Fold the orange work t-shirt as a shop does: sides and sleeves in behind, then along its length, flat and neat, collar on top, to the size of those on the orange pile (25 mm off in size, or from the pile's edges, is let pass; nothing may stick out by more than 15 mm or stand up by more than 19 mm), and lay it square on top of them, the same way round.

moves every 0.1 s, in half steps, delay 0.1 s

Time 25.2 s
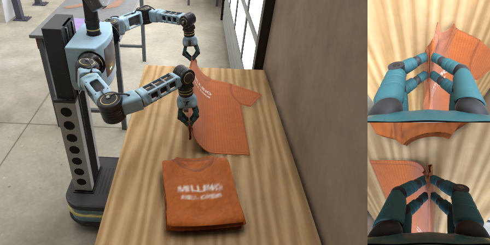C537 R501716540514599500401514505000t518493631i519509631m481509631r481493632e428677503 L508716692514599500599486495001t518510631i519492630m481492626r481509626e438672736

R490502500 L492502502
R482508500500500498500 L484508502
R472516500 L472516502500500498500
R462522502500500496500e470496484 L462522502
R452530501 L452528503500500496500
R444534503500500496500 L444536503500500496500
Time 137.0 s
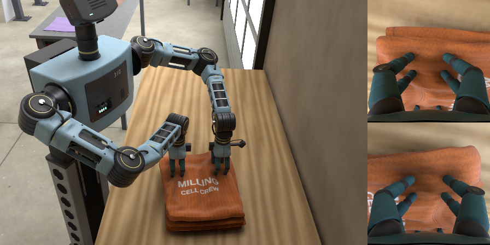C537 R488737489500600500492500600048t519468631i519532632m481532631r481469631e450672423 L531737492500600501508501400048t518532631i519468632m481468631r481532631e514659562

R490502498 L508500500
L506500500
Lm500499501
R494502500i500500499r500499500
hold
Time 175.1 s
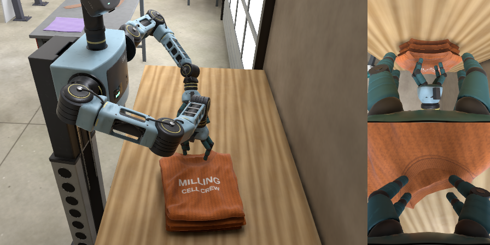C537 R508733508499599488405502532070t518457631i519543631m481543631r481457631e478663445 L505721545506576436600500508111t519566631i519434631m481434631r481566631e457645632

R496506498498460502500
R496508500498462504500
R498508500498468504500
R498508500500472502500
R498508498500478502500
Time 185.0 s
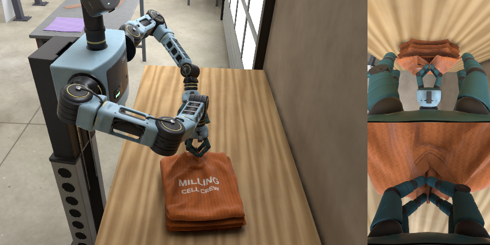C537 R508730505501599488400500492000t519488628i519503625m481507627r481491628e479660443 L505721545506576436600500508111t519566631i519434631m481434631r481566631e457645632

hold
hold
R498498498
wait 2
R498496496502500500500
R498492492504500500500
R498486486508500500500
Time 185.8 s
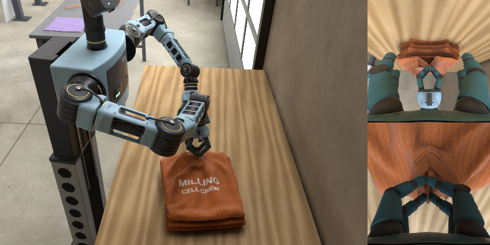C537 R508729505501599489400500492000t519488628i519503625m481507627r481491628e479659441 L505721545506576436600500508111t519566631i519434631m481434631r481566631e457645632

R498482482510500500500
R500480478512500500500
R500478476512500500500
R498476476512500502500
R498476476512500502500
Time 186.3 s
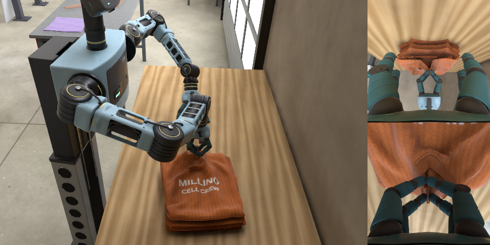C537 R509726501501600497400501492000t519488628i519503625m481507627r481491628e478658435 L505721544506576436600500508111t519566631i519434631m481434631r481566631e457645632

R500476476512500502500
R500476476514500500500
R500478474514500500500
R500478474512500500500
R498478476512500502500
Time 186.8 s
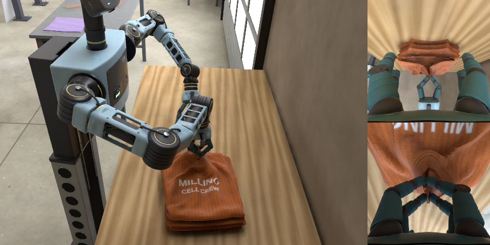C537 R509721497500600506400501492000t519488628i519503625m481507627r481491628e476657426 L505721545506576436600500508111t519566631i519434631m481434631r481566631e457645632

R498478478512500502500
R498482482
R500488486506500502500
R498492492504500500500
hold
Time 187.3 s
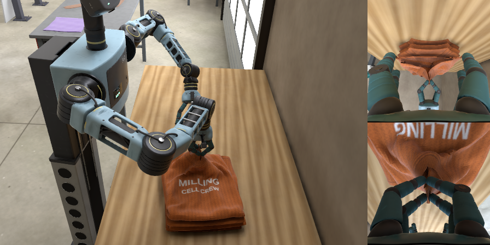C537 R509717493499599513400500492000t519488628i519503625m481507627r481491628e473656420 L505721545506576436600500508111t519566631i519434631m481434631r481566631e457645632

hold
hold
R498500498
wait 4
Lt500504498i500496498m500496498r500504498
Lt500513493i500487493m500486493r500513493
Lt500522487i500478487m500477487r500523487
Lt500523484i500476484m500475484r500525484
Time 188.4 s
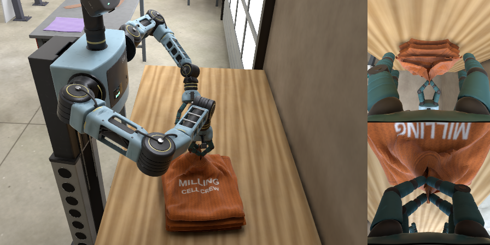C537 R509717493499599513400500492000t519488628i519503625m481507627r481491628e472656419 L505721545506576436600500508111t519570629i519431630m481431629r481569630e457645632

Lt500517487i500482486r500518486
Lm500490491
Lm500496496
hold
Lt500495504i500505503m500505503r500495503
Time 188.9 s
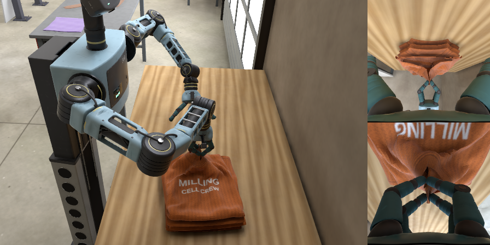C537 R509717493499599513400500492000t519488628i519503625m481507627r481491628e472656419 L505721545506576436600500508111t519595613i519409616m481406613r481594614e457645632

R498498498 L498500494t500486509i500513508m500513508r500487508
R498498496 L500502488498500500500i500513508
R498498496502500500500 L500506480t500488507i500512508m500513508r500489507
R498498494 L502508474496500500500t500490506i500504502m500511507r500489507
R498498494504500502500 L502512466494500500500t500495503i500505503m500505503r500496503
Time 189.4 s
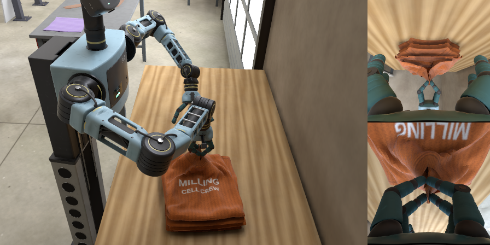C537 R509717493499599514400500492000t519488628i519503625m481507627r481491628e472656419 L505721543505576435600500508111t519581622i519422624m481418621r481582621e458645631

R498498492 L504514462494500498500t500495504m500505504r500494504
R498498492 L504516460492500498500t500495502i500511505m500509504r500489504
R498498492504500500500 L505514458t500498501i500501501m500503502r500497502
R496496494 L503514456492500500500
R496496494 L503516456492500500500
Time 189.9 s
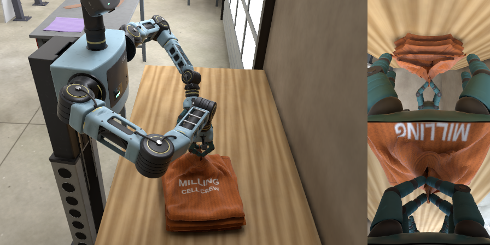C537 R509717492499599516400500492000t519488628i519503625m481507627r481491628e472656417 L506724536506573432600500508111t519572627i519430628m481428627r481571627e463650629

R498496494504500500500 L503516456492500498500t500501500
R498498492 L503516458494500498500
R498498492 L501514458494500498500
R498498492504500500500 L501514458494500498500
R498496494 L501514458492498500500
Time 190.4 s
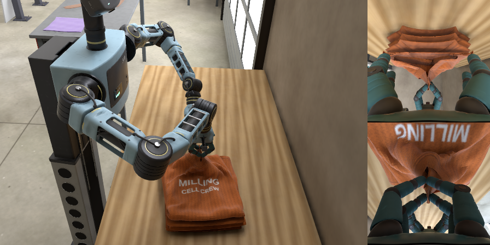C537 R509716491498598518400500492000t519488628i519503625m481507627r481491628e470656415 L507728527506569428600500508111t519574626i519426627m481427627r481574627e468656625

R498496494 L501516458492498500500
R498496494502500500500 L500514460
R498498494 L500512464494500498500
R498498494504500500500 L500508470
L500508478496500498500
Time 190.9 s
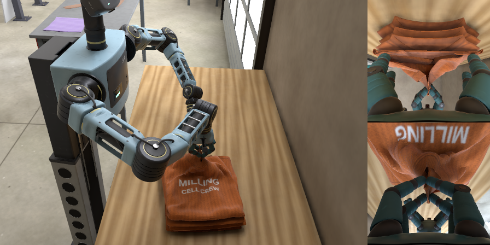C537 R509716490498598520400500492000t519488628i519503625m481507627r481491628e470656414 L508731518506566425600500508111t519574626i519426627m481427627r481574627e472661620

L498504486
hold
hold
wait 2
L498498496
L500500490
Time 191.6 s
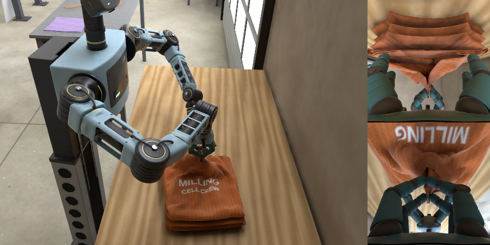C537 R509716489498598521400500492000t519488628i519503625m481507627r481491628e469657413 L508732516506564424600500508111t519574626i519426627m481427627r481574627e473663619

L500500484
L500502480
L500502478500500500500
L500504476
L500504476
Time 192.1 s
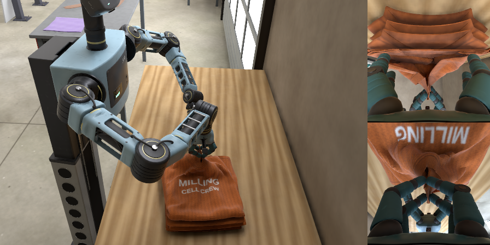C537 R509716489498598521400500492000t519488628i519503625m481507627r481491628e469657413 L508732513506564424600500508111t519574626i519426627m481427627r481574627e475664617

L500506476
L500506476
L500506476
L498506476
L498506478e516506482
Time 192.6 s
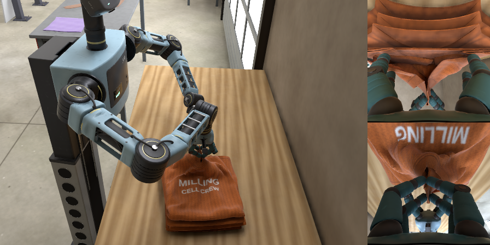C537 R509716489498598521400500492000t519488628i519503625m481507627r481491628e469657413 L509734507506564424600500508111t519574626i519426627m481427627r481574627e477667613

L498506482
L498504486
L498502492
hold
hold
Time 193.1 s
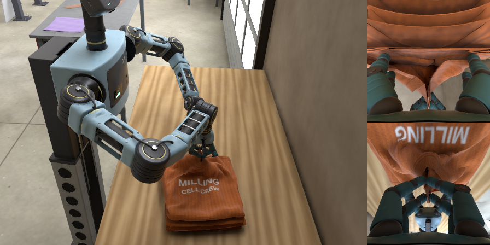C537 R510716489498598521400500492000t519488628i519503625m481507627r481491628e469657413 L509735504506564424600500508111t519574626i519426627m481427627r481574627e479668611

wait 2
L498500498
L498504498
L498506498
L498508500
L498508500
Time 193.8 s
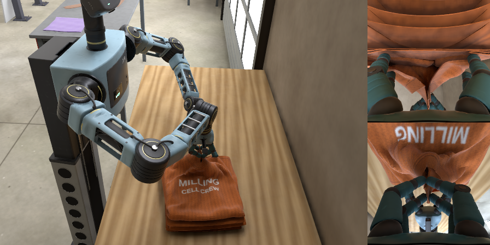C537 R509716489498598521400500492000t519488628i519503625m481507627r481491628e469657413 L509736504506564424600500508111t519574626i519426627m481427627r481574627e479668610

hold
L498504500
L498504500
hold
hold
Li500501500
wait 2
Lt500492505i500509505m500508504r500490504
Lt500488504i500511505m500511504r500487504
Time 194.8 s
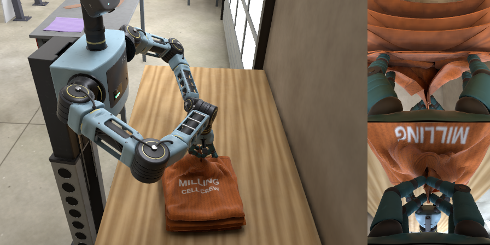C537 R509716489498598521400500492000t519488628i519503625m481507627r481491628e469657413 L509737504506564424600500508111t518574627i519426626m481427627r481574627e479669610

Lt500488504m500511504
L496502500t501489503i500512504m500509502r500492502
hold
L496502500
hold
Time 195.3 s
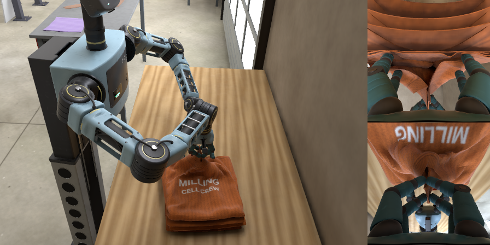C537 R509716489498598521400500492000t519488628i519503625m481507627r481491628e469657413 L509737504506564424600500508111t518564630i519432629m481440631r481561631e479669610

L498502502t501489503i500518506m500513503r500486503
Lt501476504i500537506m500532502r500467502
Lt501469503i500547503m500542499r500457499
Lt501477501i500538501m500529498r500471498
Lt501487498i500525497m500513496r500487496
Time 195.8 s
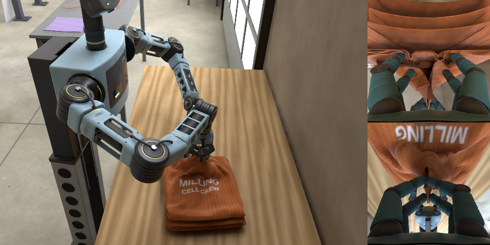C537 R509716489498598521400500492000t519488628i519503625m481507627r481491628e469657413 L509736505506564424600500508071t518543634i519456634m481471633r481529633e479668611

L500506500t500488496i500516495m500504496r500496496
Lt500486496i500513495m500503497r500497497
Lt500489498i500509497m500501499r500499499
L496502500t501493500i500505499
Lm500499501r500501501
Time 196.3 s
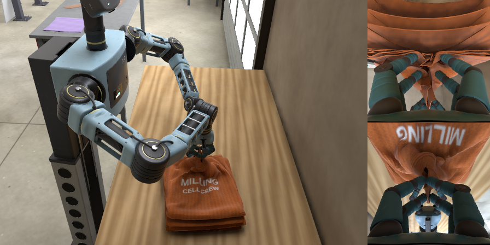C537 R509716489498598521400500492000t519488628i519503625m481507627r481491628e469657413 L509736505506564424600500508038t518528630i519473630m481479629r481520629e479668611

Li500502500m500499501r500502501
Lm500499501
Lt500498500m500499501
Li500501500
Lm500499500
Lm500499500r500501500
Lr500501501
hold
Lt500499500i500500501m500499500r500501500
Lt500507502i500493502m500491502r500509502
Lt500523503i500477503m500474503r500526503
Lt501532501i500465501m500462501r500538501
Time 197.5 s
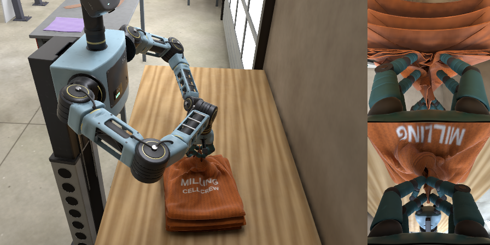C537 R509716489498598521400500492000t519488628i519503625m481507627r481491628e469657413 L509736505506564424600500508038t518528631i519473631m481476631r481524631e479668611

Lt501534498i500463499m500466499r500534499
Lt501528494i500466494
Lt501520494i500472492
Lt501512495i500478491
Lt500505498i500492497m500501500r500499500
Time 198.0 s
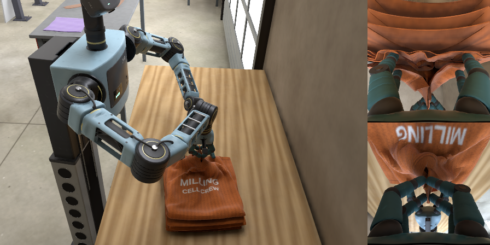C537 R510716489498598521400500492000t519488628i519503625m481507627r481491628e469657413 L509736505506564424600500508111t519569630i519435631m481437632r481563632e479668611

L498500500500500500500t500487505i500520506m500516504r500484504
L498500500t500476507i500538509m500531504r500470504
Lt500470507i500548507m500540502r500461502
L498502498t500478505i500536503m500527500r500473500
Lt500490501i500519499m500507498r500493498
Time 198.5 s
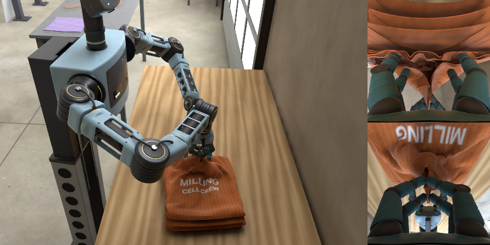C537 R509716489498598521400500492000t519488628i519503625m481507627r481491628e469657413 L509736505506564424600500508092t518556634i519448635m481460636r481540636e479668611

Lt500488497i500518494m500505494r500495494
Lt501490496i500509495m500498496r500502496
L498504498t501493497i500505497m500497497r500503497
Lt501492498i500505498m500499499r500501499
Li500505499
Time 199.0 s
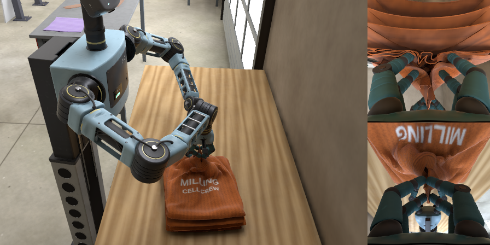C537 R510716489498598521400500492000t519488628i519503625m481507627r481491628e469657413 L509736504506564424600500508057t518540632i519467631m481472631r481529631e479668611

Li500504500m500501500r500499500
Li500504500r500499500
L498502498t500497500
Li500503500
hold
hold
hold
hold
hold
hold
Li500502500
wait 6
Lr500501500
hold
hold
Lt500505500i500495500m500496500r500504500
Lt500515500i500483500m500481500r500519500
hold
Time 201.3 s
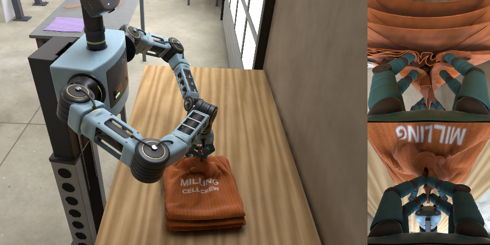C537 R509716489498598521400500492000t519488628i519503625m481507627r481491628e469657413 L509736504506564424600500508051t518535631i519467631m481471631r481530631e479669611

Li500485500m500484500r500516500
Lm500491500r500509500
hold
hold
hold
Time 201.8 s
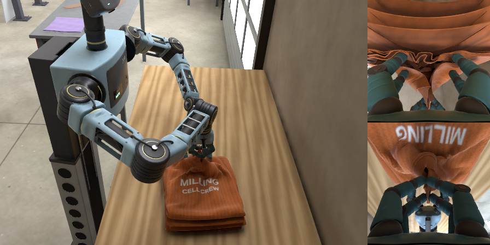C537 R509716489498598521400500492000t519488628i519503625m481507627r481491628e469657413 L509736504506564424600500508078t518549631i519454632m481451631r481549631e479669610

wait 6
Lt500503500i500497500m500498500r500503500
Lt500509501i500495501m500497501r500503501
Lm500497501r500503501
Lt501509501i500494501m500497501r500503501
Lt501510499i500493500m500496500r500504500
Lt501509499i500492500m500495500r500505500
Lt500507499i500492499m500495500r500505500
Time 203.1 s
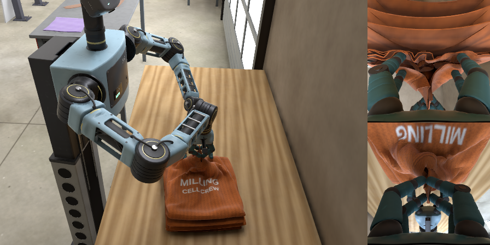C537 R509716489498598521400500492000t519488628i519503625m481507627r481491628e469657413 L509736504506564424600500508092t518559632i519451633m481446632r481554632e479669611

Li500492499m500495500r500505500
Li500492499m500495500r500505500
Li500492499m500494499r500506499
Li500492499m500494499r500506499
Li500492499m500495499
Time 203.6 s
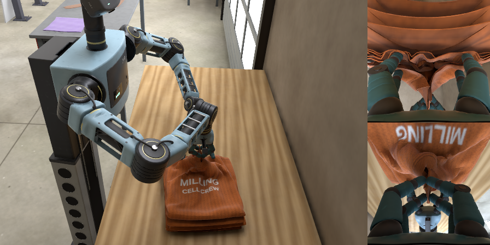C537 R509716489498598521400500492000t519488628i519503625m481507627r481491628e469657413 L509736504506564424600500508104t518566631i519446633m481439632r481562632e479669610

Li500492499
Li500492499
Li500492498
Li500493498
Li500494498
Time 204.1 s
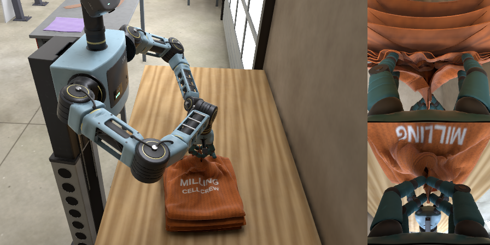C537 R509716489498598521400500492000t519488628i519503625m481507627r481491628e469657413 L509736504506564424600500508111t518566631i519438632m481434631r481567631e479669610

hold
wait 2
L498494500
L498486500502500500500
L498478504504500500500
L498472508506500500500
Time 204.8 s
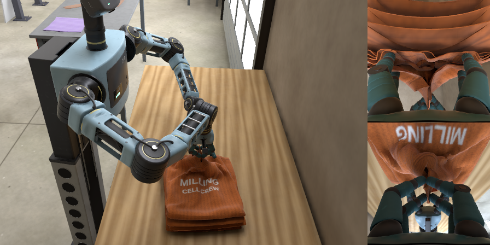C537 R509716489498598521400500492000t519488628i519503625m481506627r481491628e469657413 L509736504506565424600500508111t518566631i519433631m481434631r481567631e479668611

L496472520
L494474532506502500500
L491476542506502500500
L489476546506502500500
L491478548506500500500
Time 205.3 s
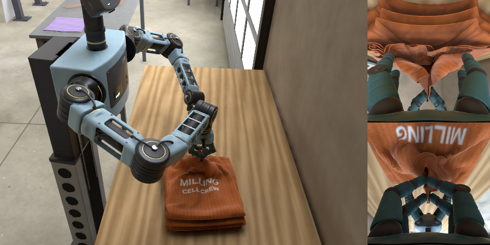C537 R509716489498598521400500492000t519488628i519503625m481506627r481491628e469657413 L509730509506568426600500508111t518566631i519432630m481434631r481567631e477664615

Rr500535474 L492482538506500500500
L494490524
hold
hold
Ri500471478
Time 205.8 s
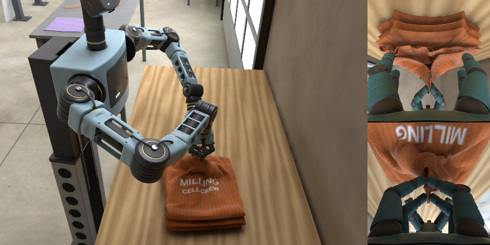C537 R509716489498598521400500492000t519488628i519503625m481507627r481491628e469657413 L508727517506570429600500508111t518566631i519432630m481434631r481567631e474660620

Lt500492500i500510501m500509500r500491500
L492498500t500488500i500514501m500512500r500488500
L488498500i500511501m500512500
L482500500t500490499i500511499m500511499r500490499
L478500500t500489500i500510500m500511500r500489500
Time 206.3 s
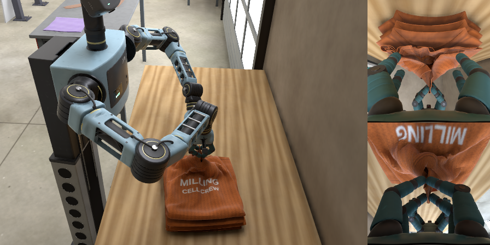C537 R509716489498598521400500492000t519488628i519503625m481507627r481491628e469657413 L507727517506570429600500508094t518555631i519444632m481445631r481556631e474660620

L474500500498500500500t500489500i500510500m500511500r500489500
L470498500t500488500i500511500m500512500r500488500
L466500500t500489500i500511500m500511500r500489500
L462500498498500500500t500489500i500511500m500511500r500489500
L462500498t500488500i500511500m500512500r500489500
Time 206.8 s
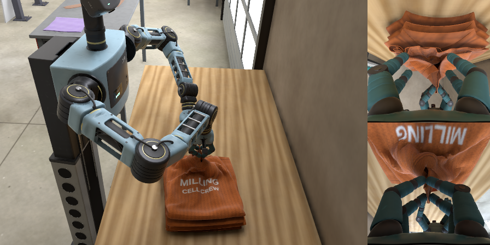C537 R509716489498598521400500492000t519488628i519503625m481507627r481491628e469657413 L501728517506569428600500508063t518538631i519459631m481461631r481540631e472659621

L464500498496500500500t500488500i500511500m500512500r500488500
L466500498t500488500i500512500m500512500r500488500
L466502496t500487500i500512500m500512500r500488500
L466502496498500500500t500488500i500513500m500513500r500487500
L468502496t500494500i500513500m500512500r500487500
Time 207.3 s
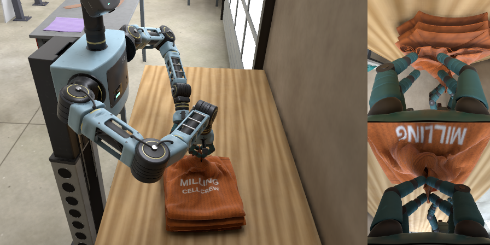C537 R509716489498598521400500492000t519488628i519503625m481507627r481491628e469657413 L494728517506568427600500508029t518520631i519475632m481477631r481524631e469660623

L468502496498500498500t500495500i500507500m500506500r500494500
L470502494i500507500m500504500r500495500
L470502492498500500500t500495499i500506498m500506498r500494498
L470504488498500500500t500499500i500503500m500502500r500497500
L470506484498500500500i500501500r500499500
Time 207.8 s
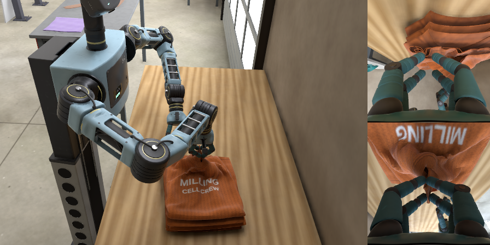C537 R509716489498598521400500492000t519488628i519503625m481507627r481491628e469657413 L488729516506567426600500508009t518512631i519487631m481487631r481513631e467661624

L470510478498500500500
L472510474498500500500t500501500m500499500
L476510472498500500500
L482510470498500500500
L488510470498500500500
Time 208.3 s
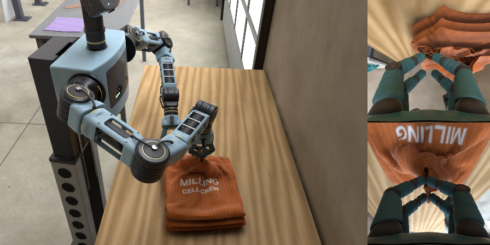C537 R509716489498598521400500492000t519488628i519503625m481507627r481491628e469657413 L483731511506566425600500508010t518513631i519487631m481487631r481513631e466665622

L494508472498500500500
L496508474498500500500
L498508478498500500500e512516484
L498506480e512512484
L500504484
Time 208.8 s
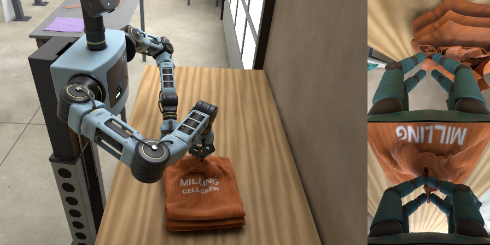C537 R509716489498598521400500492000t519488628i519503625m481507627r481491628e469657413 L482733505506565424600500508010t518513631i519487631m481487631r481513631e467671618

L500502488
hold
hold
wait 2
L496504498
L492510498
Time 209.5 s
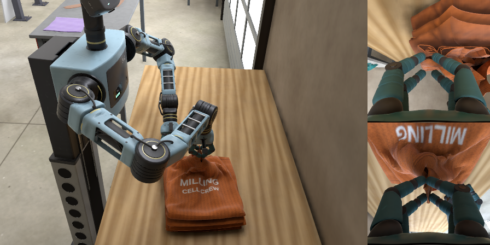C537 R509716489498598521400500492000t519488628i519503625m481507627r481491628e469657413 L483733504506565424600500508010t518513631i519487631m481487631r481513631e469672617

L490514498
L490514500
L490514500
L492512500
hold
